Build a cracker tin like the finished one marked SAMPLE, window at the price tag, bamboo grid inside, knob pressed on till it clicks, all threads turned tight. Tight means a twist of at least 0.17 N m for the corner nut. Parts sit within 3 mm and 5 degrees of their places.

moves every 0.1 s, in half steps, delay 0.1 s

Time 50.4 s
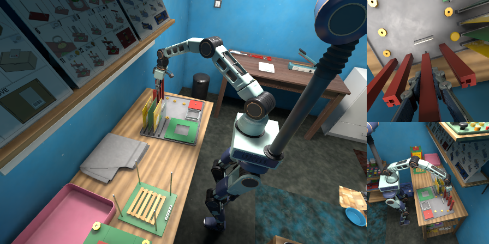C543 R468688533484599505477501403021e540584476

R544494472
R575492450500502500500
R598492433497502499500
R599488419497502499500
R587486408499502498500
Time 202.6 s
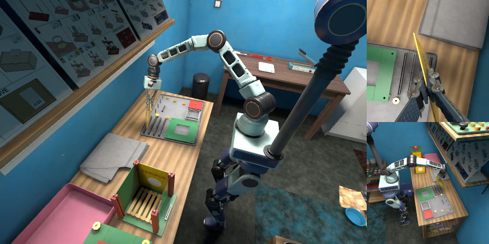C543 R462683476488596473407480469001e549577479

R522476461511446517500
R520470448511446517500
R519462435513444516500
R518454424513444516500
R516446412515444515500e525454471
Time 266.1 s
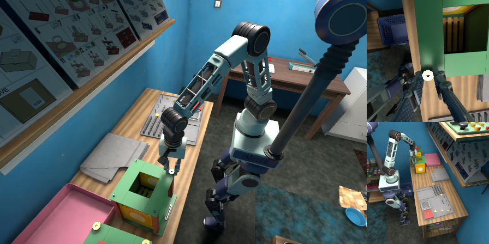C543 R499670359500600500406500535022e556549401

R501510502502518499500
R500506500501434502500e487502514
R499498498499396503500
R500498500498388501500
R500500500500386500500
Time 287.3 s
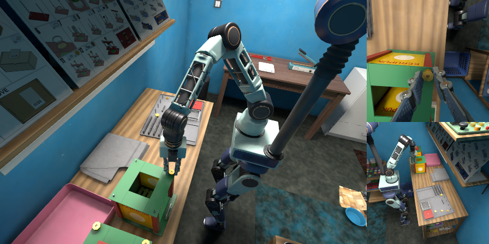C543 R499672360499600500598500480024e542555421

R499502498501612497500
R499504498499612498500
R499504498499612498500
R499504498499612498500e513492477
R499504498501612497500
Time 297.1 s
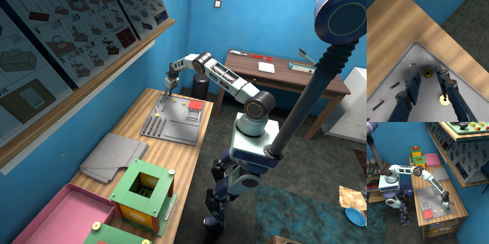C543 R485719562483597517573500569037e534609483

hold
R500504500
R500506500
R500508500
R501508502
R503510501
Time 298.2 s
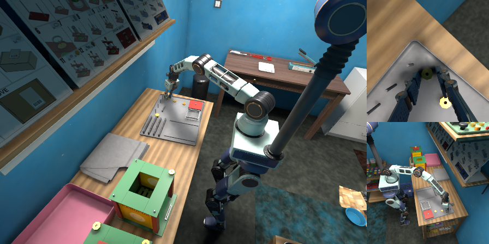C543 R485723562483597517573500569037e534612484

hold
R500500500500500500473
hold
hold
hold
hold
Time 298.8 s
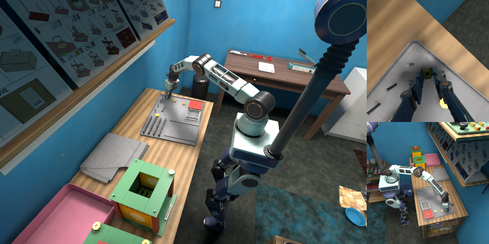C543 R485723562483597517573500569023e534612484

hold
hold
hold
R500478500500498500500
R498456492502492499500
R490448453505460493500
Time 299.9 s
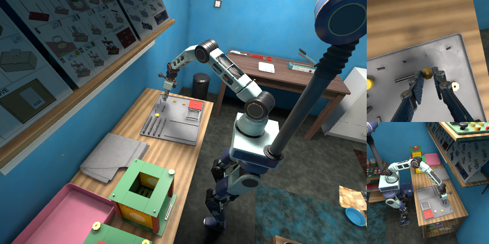C543 R481708536482597515505486599022e536583470

R480460379513400486500
R481460381511400487500
R483460380511402487500
R481462381512400489500
R480462379513398491500
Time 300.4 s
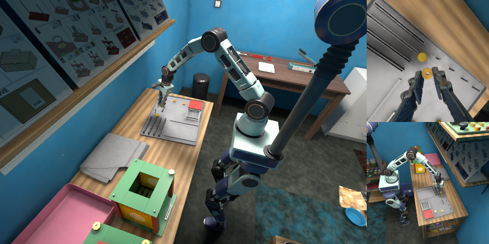C543 R475697503483598511421480558022e540567458

R482462382513402491500
R482464387511402492500e520470478
R483468389512400493500e519476485
R483470393512402493500e515480485
R482468391513400495500
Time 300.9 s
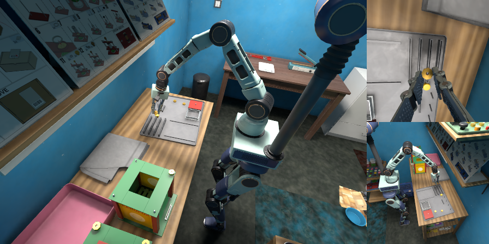C543 R470688471482598507407485466022e545559450

R481470394512400496500
R482470396512402496500
R482472396512402498500
R482472396513400500500
R484470395513400500500
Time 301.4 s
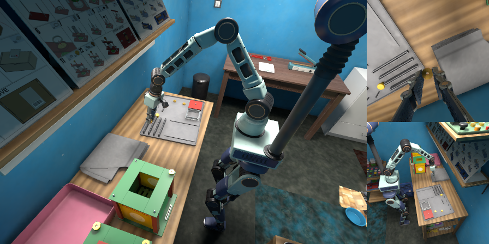C543 R465679442482598502474498404022e546557446

R484470395512400501500
R482470396513400502500e487510500
R482472396513400502500e481514499
R482472396514402504500e477518494
R484472395514400504500
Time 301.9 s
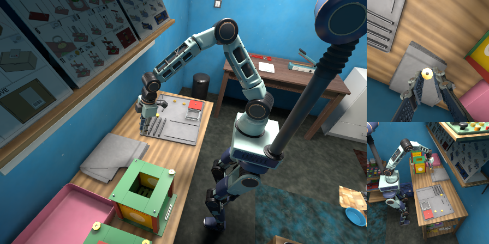C543 R460671414482598498564510423022e542559445

R485472397513400507500
R484476399513400507500
R485484406513400507500
R486490412514400509500
R489496417514402509500
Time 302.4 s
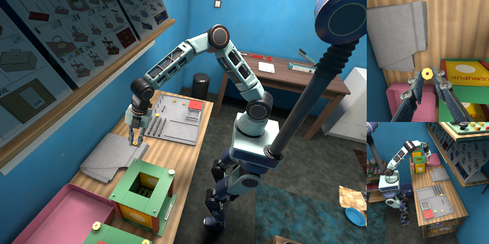C543 R456665386482598494598518509022e532567440

R490500419513400511500e460542485
R490502419513400511500e462544484
R490502419513400511500
R489502422514402513500
R489504422512402514500
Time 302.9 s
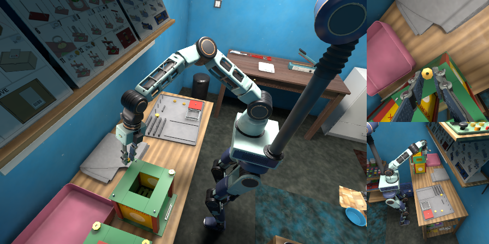C543 R453666364482598490548517586022e522579433

R490502419513400516500
R490502419513400516500
R490502423513404516500e474544457
R492502430510412515500e478542460
R493504449508436511500
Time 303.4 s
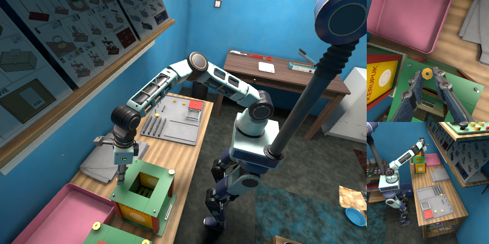C543 R450666342482597486457505590022e514590421

R495502471505460509500
R498498488
R500498496499494503500
R500500500500498500500
hold
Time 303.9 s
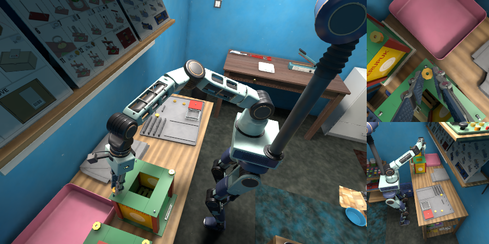C543 R449666336481597484435500576022e514592418

hold
R499500498
R498500496
R494502494
R493502492
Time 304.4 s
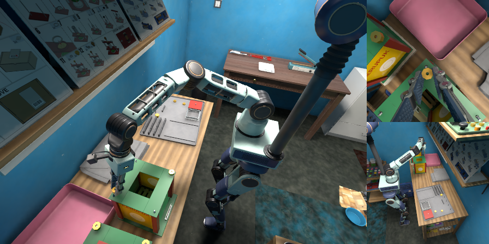C543 R449666336482597484435500576022e513593417

R493502492
R493500492
R493500492
R495504496
R497508499
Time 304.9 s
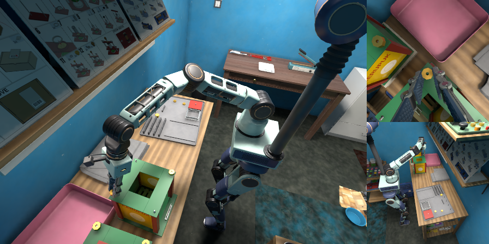C543 R447667333482597484435500576022e513594414

R498510501
R500510500
R500510500
R500510500
R500508500
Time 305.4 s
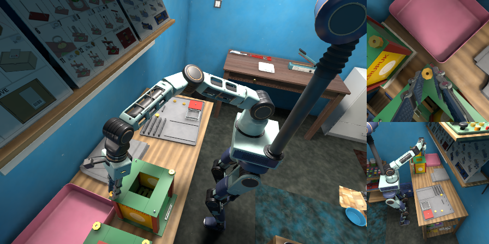C543 R447670334482597484435500576022e513595414

R500508500
hold
hold
R500500500
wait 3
R500500500500500500511
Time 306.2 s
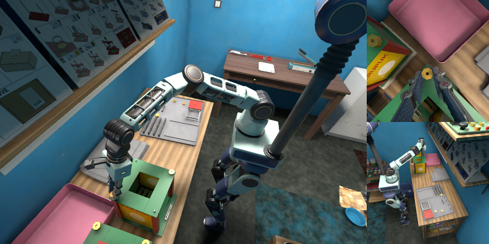C543 R447670334482597484435500576022e513595414

hold
hold
hold
R497502499501500497500
R496504497507500492500
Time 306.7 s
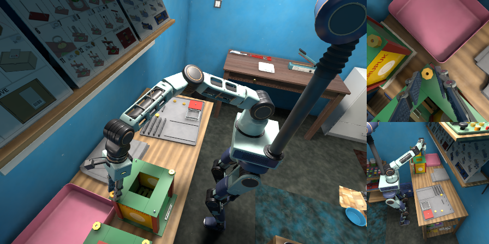C543 R447670334482597485435500576034e513596414

R495506496511500487500
R493500492516498483500e503544417
R495500496517498482500e503570405
R502506499513500486500e503564435
R503508505
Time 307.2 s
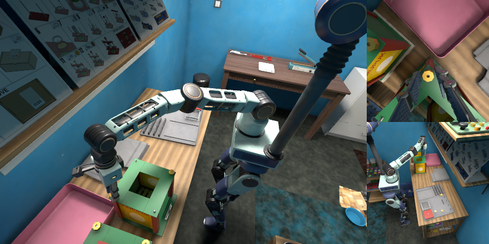C543 R446671332497600496435501576034e513609394

R498500505e498512496
hold
hold
R500500500500500500476
hold
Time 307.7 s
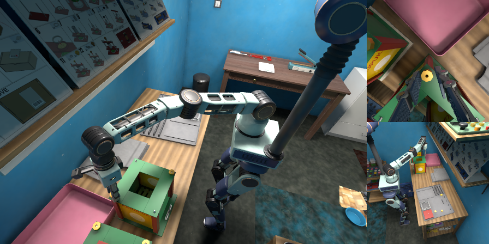C543 R446671333497600497435500576033e512610394

hold
hold
hold
hold
hold
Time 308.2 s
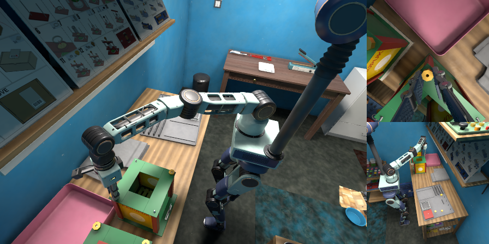C543 R446671332497600497435500576022e512610394

hold
R496500502502548499500
R496500502504596495500
R496502502504612495500
R497502504503616496500
R496502505502614499500e507506487
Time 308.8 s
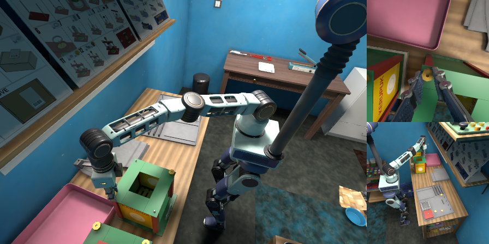C543 R446671332498600500506500600022e514610389

R497502506502614499500
R497502506502616499500
R498502508503616496500
R498502508503614496500
R499504510504612498500
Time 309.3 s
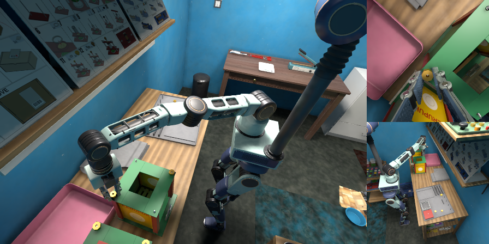C543 R446671331499600501590500543022e517611382

R499504510504600498500
R499504512504586498500
R502504512504578498500e500506491
R502504512503568496500e503508494
R504504512503558496500
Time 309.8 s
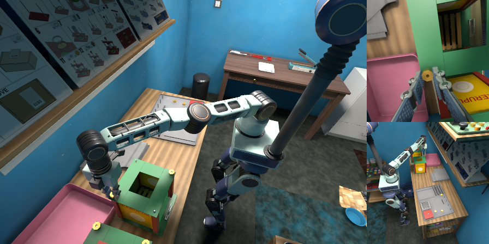C543 R445671331500600501594500467022e519613377

R504504512503556496500e503506494
R507504512503552496500e497500506
R507504512503538496500e498500508
R507504512503518496500
hold
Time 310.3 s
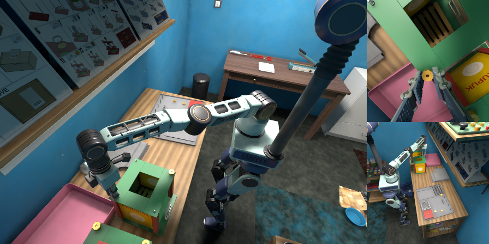C543 R445671332500600501576500435022e520614376

hold
R501498502500500500500
hold
hold
hold
R501500502
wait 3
R500500500500500500511
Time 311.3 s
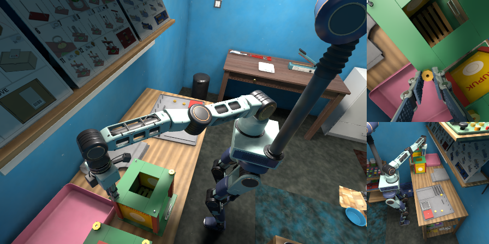C543 R445671332500600501576500435022e520614376

hold
hold
R502500499
hold
hold
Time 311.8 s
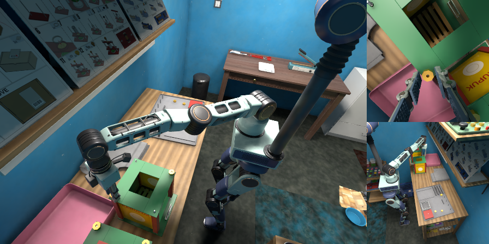C543 R445670332500600501576500435033e520614376

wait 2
Re491492521
R500500504 B500502500
R501498511 B500505500
R504498512 B500507500
R506498515 B500509500
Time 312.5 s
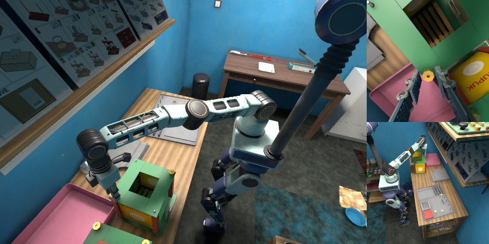C543 R445670332500600501576501435033e515610384

R507498521 B500511500
R506498524 B500513500
R507500526 B500514500
R508498527 B500515500
R508498527 B500515500
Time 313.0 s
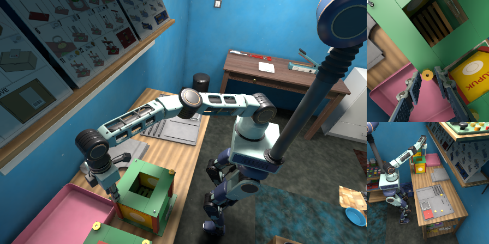C543 R445670332500600501576501435033e510605391

R508500527 B500515500
R508500527 B500515500
R507498526 B500514500
R508500523e497498536 B500513501
R507500521 B500512501
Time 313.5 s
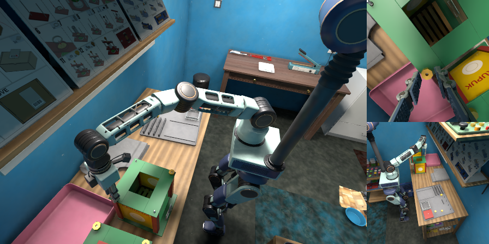C543 R445670331500600501576501435033e506602394

R506500519 B500510500
R504498512 B500507500
R503498510 B500505500
R501500506
hold
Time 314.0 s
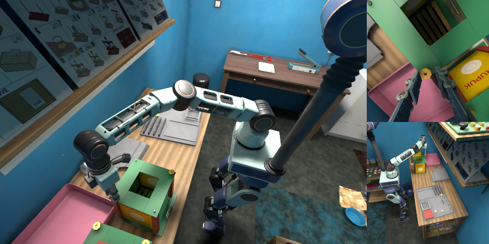C543 R445670331500600501576501435033e505601395

hold
hold
hold
R500500504500546500477
R502500508499592498500
